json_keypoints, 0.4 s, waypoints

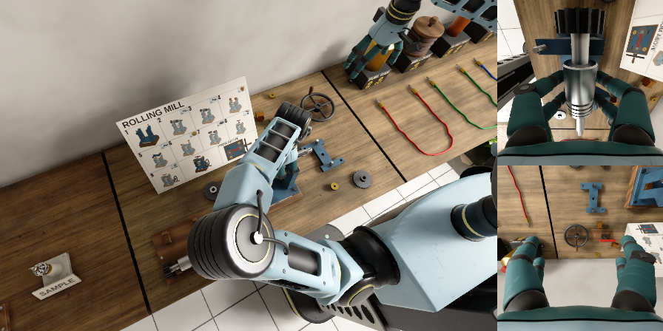R 491 -129 394, 0 0 -100, 0 100 0, 112, tips 19 -66 131, 19 66 131, -19 66 131, -19 -66 131. L 381 194 233, 0 0 -100, 100 0 0, 35, tips 19 25 130, 19 -26 130, -19 -26 130, -19 25 130. Base. Camera 150 423 915, 35 -20 -91, -43 -90 4
{"right": {"points": [491.4, -128.5, 514.4, 490.9, -194.6, 394.6, 491.1, -62.9, 394.3], "thumb": [18.6, -65.9, 131.1], "index": [18.6, 65.8, 131.2], "middle": [-18.6, 65.7, 131.2], "ring": [-18.6, -65.7, 131.2]}, "left": {"points": [381.2, 193.6, 353.1, 408.3, 194.1, 233.0, 353.2, 193.8, 233.2], "thumb": [18.6, 25.2, 129.6], "index": [18.6, -26.1, 130.4], "middle": [-18.6, -25.9, 130.4], "ring": [-18.6, 25.4, 130.1]}, "base": [0.0, 0.0, 0.000]}

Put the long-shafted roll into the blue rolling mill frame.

{"right": {"points": [490.2, -128.5, 514.8, 489.9, -194.5, 394.9, 490.2, -62.8, 394.7], "thumb": [18.6, -65.8, 131.2], "index": [18.6, 65.7, 131.2]}, "left": {"points": [380.9, 193.3, 331.5, 401.2, 193.8, 211.4, 360.4, 193.8, 211.5], "thumb": [18.6, -4.8, 115.2], "index": [18.6, 18.8, 103.5], "middle": [-18.6, 18.9, 103.5], "ring": [-18.6, -18.5, 103.9]}, "base": [-0.4, 0.0, 0.000]}
